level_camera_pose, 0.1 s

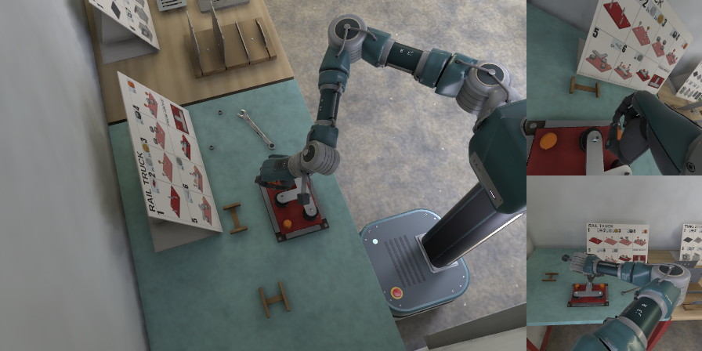R 26 1169 506, -1 100 0, -97 -1 22, 3, tips 18 34 106, 19 58 108, 6 45 65, -10 41 58, -22 41 52. Base. Camera 1245, 0 91 42, 100 0 0
R507792377499600500403499522003t500500500i500500500m500500500r500500500l500500500 B500500500

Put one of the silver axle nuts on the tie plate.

R512793372499600500402499521000t501502499i501496498l501499501
